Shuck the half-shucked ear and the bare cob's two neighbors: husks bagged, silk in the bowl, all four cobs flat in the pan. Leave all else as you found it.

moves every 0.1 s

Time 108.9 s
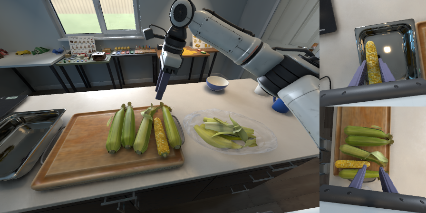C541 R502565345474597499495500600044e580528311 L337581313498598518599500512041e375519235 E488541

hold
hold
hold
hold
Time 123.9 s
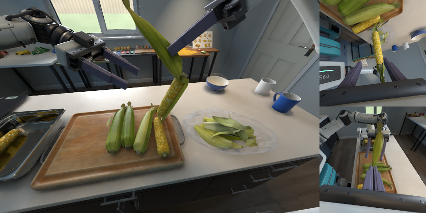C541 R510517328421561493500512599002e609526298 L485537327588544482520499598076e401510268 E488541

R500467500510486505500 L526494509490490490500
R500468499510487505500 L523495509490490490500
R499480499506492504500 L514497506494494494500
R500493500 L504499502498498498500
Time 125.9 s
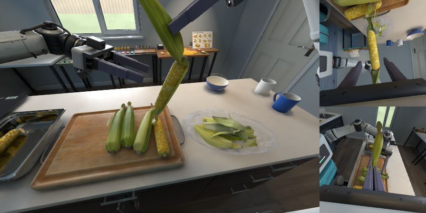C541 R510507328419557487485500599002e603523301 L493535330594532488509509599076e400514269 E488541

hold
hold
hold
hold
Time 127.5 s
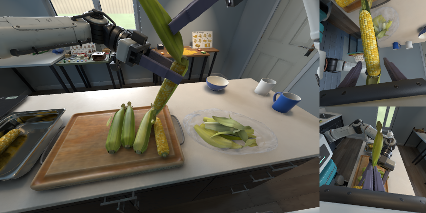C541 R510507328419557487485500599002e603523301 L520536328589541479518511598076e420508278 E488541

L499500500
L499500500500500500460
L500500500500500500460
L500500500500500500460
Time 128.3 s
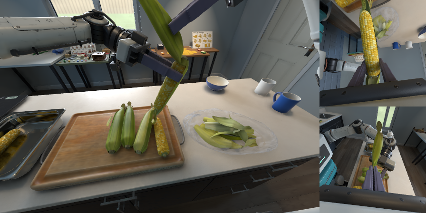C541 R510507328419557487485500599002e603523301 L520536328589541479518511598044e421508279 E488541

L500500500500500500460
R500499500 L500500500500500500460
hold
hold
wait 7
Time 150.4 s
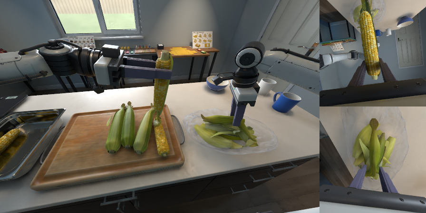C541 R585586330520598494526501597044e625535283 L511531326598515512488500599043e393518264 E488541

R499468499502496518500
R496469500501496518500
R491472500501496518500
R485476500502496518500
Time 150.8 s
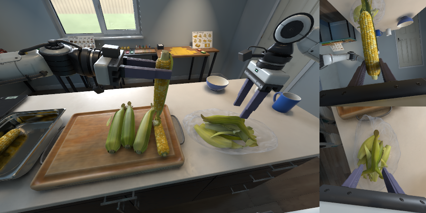C541 R583573330493600496519505598066e630533276 L511531326598515512488500599043e392518264 E488541

R480479500502496518500
R476481500501497518500e504496492
R472484500501497518500e503497495
R469485499502496517500
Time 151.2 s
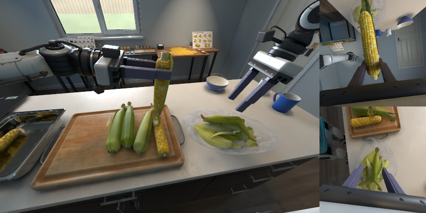C541 R572565330466594498512507599066e632533273 L511531326598515512488500599043e392519264 E488541

R467486499502496518500
R466486500502496518500
R466486500501496518500
R466486499501496518500
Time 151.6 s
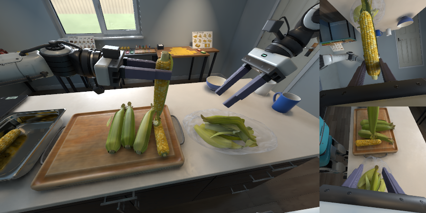C541 R558559330443582497504506600066e632534273 L511531326598515512488500599043e392519264 E488541

R466485499502497518500
R467485499502497518500
R468485499501496518500
R468485499502496518500
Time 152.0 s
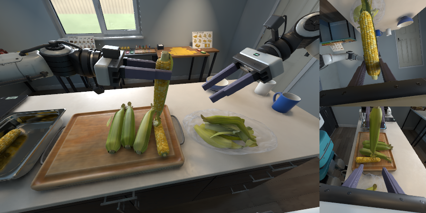C541 R543552329423564495497504600066e632536273 L511531326598515512488500599043e392519264 E488541

R467485499502496519500
R467485498501496518500
R466486498501497517500e497504506
R464489498502497516500
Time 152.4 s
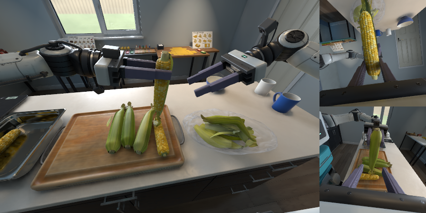C541 R528545328409541491491501600066e631538275 L511531326598515512488500599043e392518264 E488541

R466496498501498511500
R469503497500499505500
R471507497
R474509497
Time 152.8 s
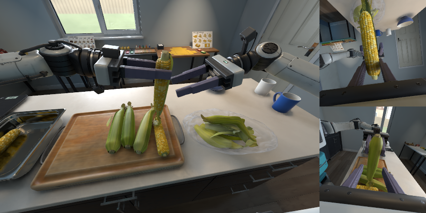C541 R514546327406531489488498599066e627541281 L511531326598515512488500599043e392518264 E488541

R484506497
R495502499
hold
R501500500500500500460
R501500500500500500460
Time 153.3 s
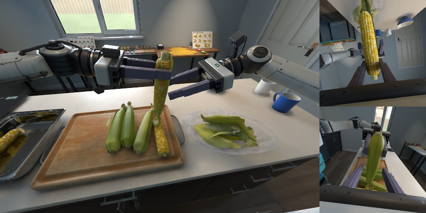C541 R510547327406531490488499599066e626542282 L511531326598515512488500599043e392518264 E488541

R500500500500500500460
hold
R500500500500500500460
R500499500500500500468
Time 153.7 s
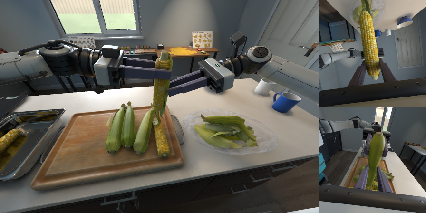C541 R510547327406531489488499599027e626542282 L510531327598515513487499599043e392518264 E488541

hold
hold
R498500499
hold
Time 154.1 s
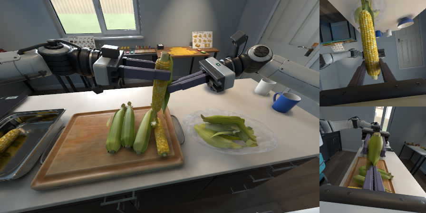C541 R510547327406531490489498599002e626542282 L510531326598516512488500599043e392518264 E488541

hold
hold
hold
hold
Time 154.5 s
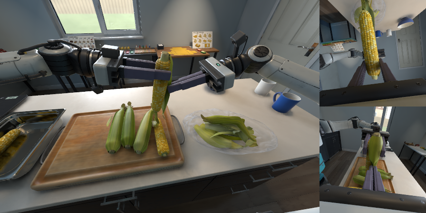C541 R510547327406531490489498599002e626542282 L510531326598516512488500599043e392518264 E488541

hold
hold
hold
hold
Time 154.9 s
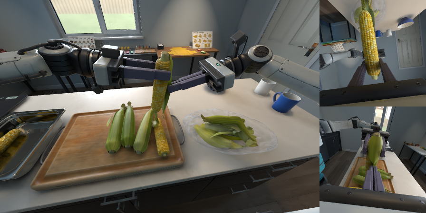C541 R510547327406531490489498599002e626542282 L510531326598516512488500599043e392518264 E488541

hold
hold
hold
hold
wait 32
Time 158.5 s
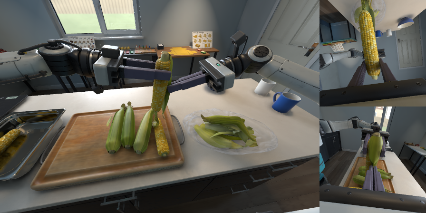C541 R510547328406531490489498599002e626542282 L510532326598516512488500599043e392518264 E488541

R509505496500501498500 L499504501500501505500
R521509495500502496500 L496509500500502512500
R527508496500503495500 L493511500500501516500
R528507496500503494500 L489510503501499517500
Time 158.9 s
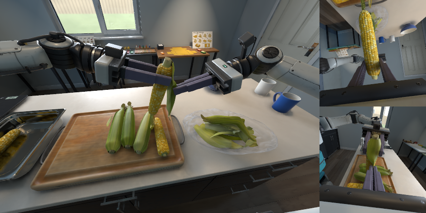C541 R516548327406534494493499600002e629541277 L511536324595530506493501600043e396511264 E488541

R528506496500502494500 L485507506501499517500
R529505497499502494500 L483505507501498517500
R530503497499503493500 L482504508502498516500
R530501497499503492500 L479503509502497516500
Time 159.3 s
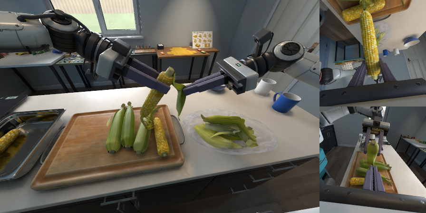C541 R525549325409541498498499600002e633539270 L508541324585552504496500600043e403499264 E488541

R523494497500503494500 L483505502501499517500
R518493498500503494500 L490506500500501516500
R514490498499503495500 L492508500499502516500
R510490499499503495500 L493509499499502516500
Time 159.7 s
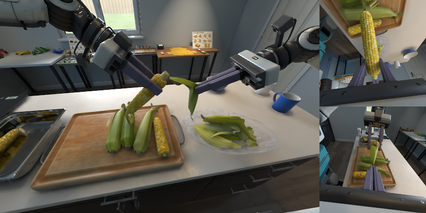C541 R533545324412548502502500600002e635536266 L503545324569572503497499600043e412490263 E488541

R507488499500504495500 L492508499500501516500
R505487498500504495500 L492507499500501516500
R502487498500504495500 L493508499499502517500
R501487499500503496500 L493509500499502516500
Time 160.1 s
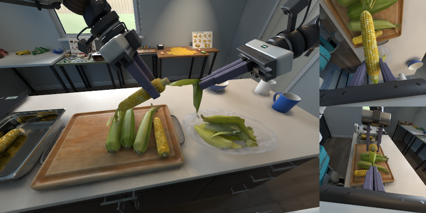C541 R534541324417555507508500600002e635535268 L502548324551586500499500600043e423484263 E488541

R506490500500502498500 L494506501500501510500
R511493500
R515494500 L494502500
R517494501
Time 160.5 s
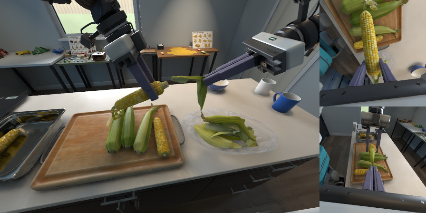C541 R538538323418557508509500600002e635534266 L500550324543590500500500600043e427483264 E488541

R513497500
R512498500
R512497499
R512497499
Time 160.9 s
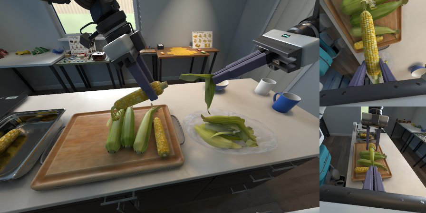C541 R543536323418557508509500600002e636534264 L500550324543590500500500600043e427482263 E488541

R512498500
R512498500
R514497500
R516497500
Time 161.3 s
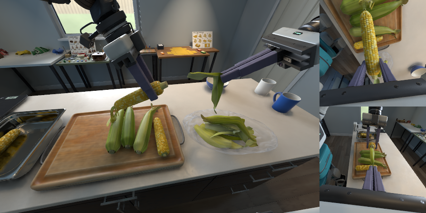C541 R549535323418557508509500600002e637534261 L500550324543590500500500600043e427482263 E488541

R516497499
R516497499
R516497499
R517496500
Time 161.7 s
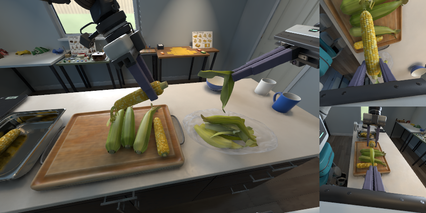C541 R556534323418557508509500600002e638534258 L500550324543590500500500600043e427482263 E488541

R516496500
R515497500
R509499499
hold
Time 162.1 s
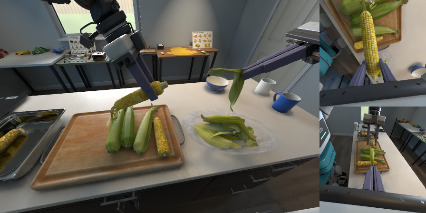C541 R562533323418556508509500600002e639534257 L500550324543590500500500600043e427482263 E488541

R500500500
hold
hold
hold
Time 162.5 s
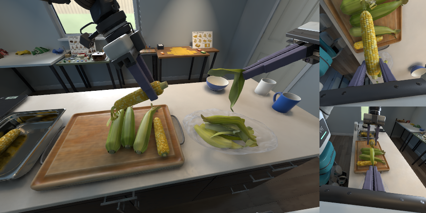C541 R562533323418557508509500600002e639534257 L500550324543590500500500600043e427482263 E488541

hold
hold
hold
hold
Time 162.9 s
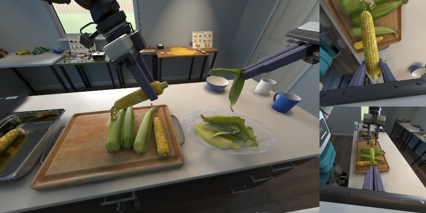C541 R562533323418557508509500600002e639534257 L500550324543590500500500600043e427482263 E488541

hold
R501502500500500498500 L501498500500500499500
R505511503498501490500 L504492500500499493500
R510520506496502483500 L507485501500498486500
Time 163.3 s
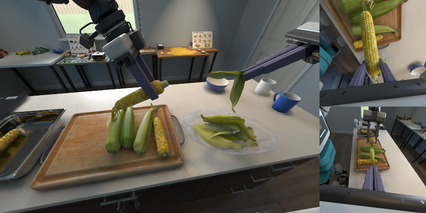C541 R563535323422562508510500600002e638534259 L501548324547588500500500600043e425483263 E488541

R512523507496503479500e492497520 L507481501501498482500
R513524507496503478500e491495520 L507480502501498481500
R513524506496503478500e491495520 L509479501501498482500
R514523507496503478500 L508479501500498482500
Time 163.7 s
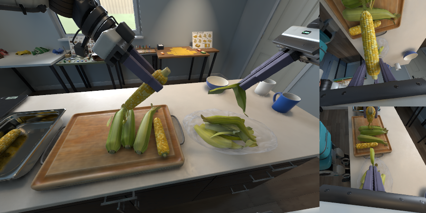C541 R569545326446584506515503599002e635532268 L505540325570572503496499600043e413488262 E488541

R514523507496503478500 L507479502501498482500
R513524506496503478500 L507479502501497481500
R513526505496503478500 L507479502501497481500
R513527505496503478500 L507479501501498482500
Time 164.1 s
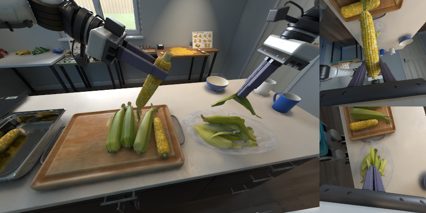C541 R575556329477597502520503598002e629531277 L508531326587549507492499600043e403497262 E488541

R512531505496503479500 L506479501501498482500
R511535504497503479500e490496513 L506479502501498482500
R507538503497502481500e492494510 L506479502501498481500
R504540502497502484540e492493509 L505480501500498482500
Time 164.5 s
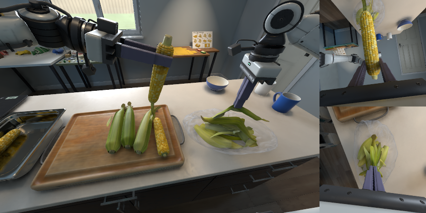C541 R579571331508600497525501597002e625530284 L511522326597523511489500599043e396508263 E488541

R503544500497502486540e491500510 L503487501500499489500e494514501
R501544499497501488540e491507512 Le499503500
R498530499497500493538
hold
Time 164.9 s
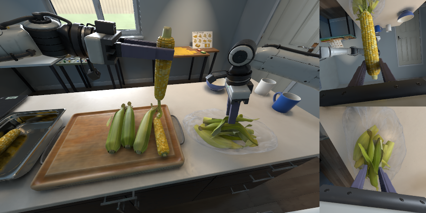C541 R580587331525597493527500596044e621531288 L511518327598513512488502599043e394512263 E488541

hold
hold
hold
R500500500
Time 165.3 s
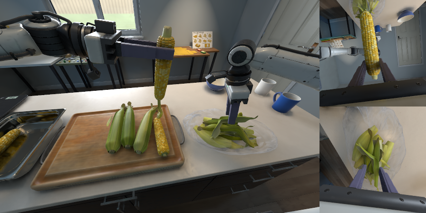C541 R580587331525597493527500596044e621531288 L511518327598513512488502599043e394512263 E488541

hold
hold
hold
R500501500
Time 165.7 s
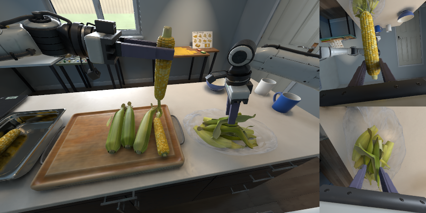C541 R580587331524597493527500596044e621531288 L511518327598514512488502599043e394512263 E488541

hold
hold
hold
hold
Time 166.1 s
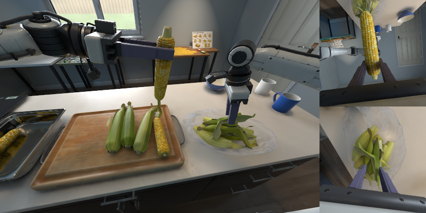C541 R580587331524597493527500596044e621531288 L511518327598514512488502599043e394512263 E488541

hold
hold
hold
hold
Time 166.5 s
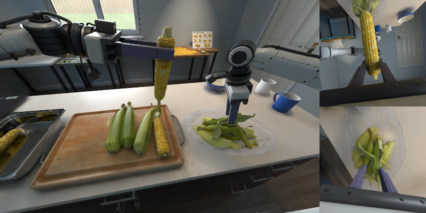C541 R580587331524597493527500596044e621531288 L511518327598514512488502599043e394512263 E488541

hold
hold
hold
hold
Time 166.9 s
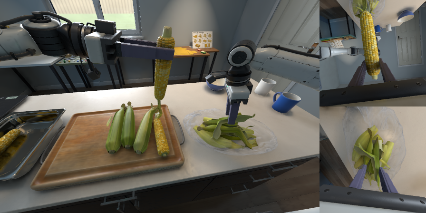C541 R580587331524597493527500596044e621531288 L511518327598514512488502599043e394512263 E488541

hold
hold
hold
hold
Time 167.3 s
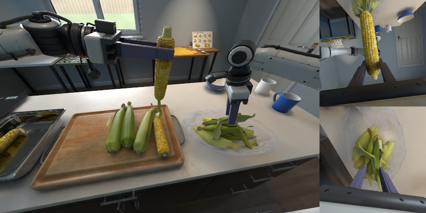C541 R580587331524597493527500596044e621531288 L511518327598514512488502599043e394512263 E488541

hold
hold
hold
hold
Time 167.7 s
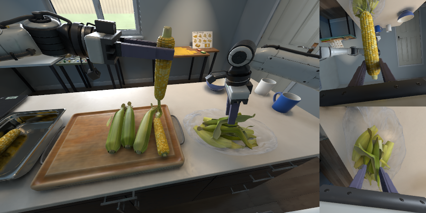C541 R580587331524597493527500596044e621531288 L511518327598514512488502599043e394512263 E488541

hold
R500487499501499507500
R499473499502498515500
R499469500502497518500
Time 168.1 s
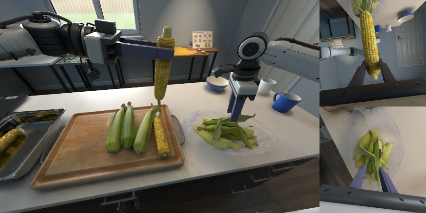C541 R580581331514599495525501597044e624530284 L511518327598514512488502599043e394512263 E488541

R497471500502497517500
R491476500502497517500
R485480499502497517500
R480485498502497517500
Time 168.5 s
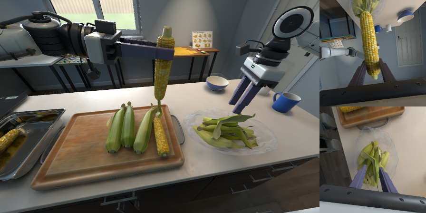C541 R576570331487599498520504598044e629530278 L511518327598514512488502599043e394512263 E488541

R475489498502497518500
R471492498501497518500
R468494498502497517500
R465496498502497517500
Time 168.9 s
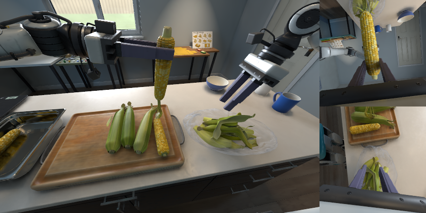C541 R563566330462592500514506599044e631532274 L511518327598514512488502599043e394512263 E488541

R464496497502497518500
R464496497502497518500
R465496498502497518500
R464496497502497518500e502502494
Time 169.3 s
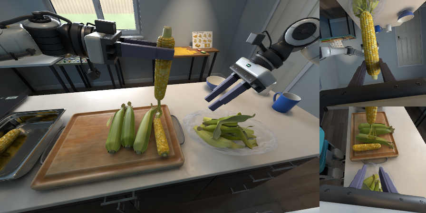C541 R548565329439579500507506600044e633534272 L511518327598514512488502599043e394512263 E488541

R465496497502497518500
R465495497502497518500
R466496497502497517500
R466495497502497517500
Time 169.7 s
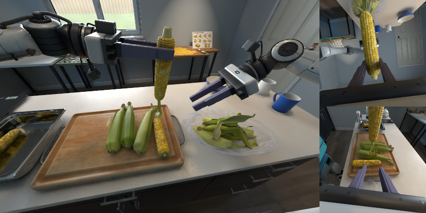C541 R532563328420560498501504600044e633536272 L511518327598514512488502599043e394512263 E488541

R465495497502497518500
R464495497502497518500
R463496497502498517500
R463501497501498512500
